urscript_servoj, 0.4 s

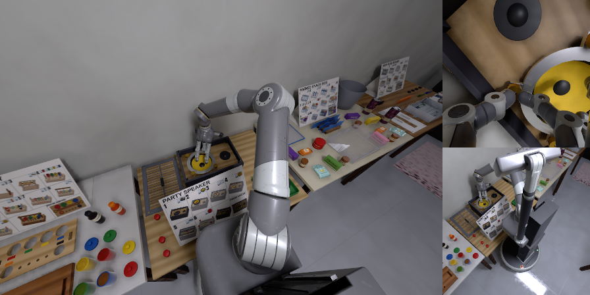R joints 33 58 49 93 -70 63 -127, 658 4 160, 1 0 -100, -82 57 -1, 3, tips 0 -14 172, 30 105 171, 0 12 175, -30 105 171. Torso joints 816. Base. Camera 11 132 941, 61 -21 -77, -32 -95 0
servoj([0.5730, 1.0117, 0.8526, 1.6173, -1.2143, 1.1029, -2.2142])
rq_move(251)
set_thumb([0.000, -0.014, 0.172])
set_index([0.030, 0.105, 0.171])
set_middle([0.000, 0.012, 0.175])
set_ring([-0.030, 0.105, 0.171])
set_torso([0.816])
set_base([0.000, 0.000, 0.0000])

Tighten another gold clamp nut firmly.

servoj([0.5545, 1.0062, 0.8201, 1.6125, -1.1819, 1.0824, -1.9890])
rq_move(255)
set_thumb([0.000, 0.010, 0.161])
set_index([0.030, 0.099, 0.175])
set_middle([0.000, -0.026, 0.151])
set_ring([-0.030, 0.098, 0.175])
set_base([0.000, 0.000, -0.0003])
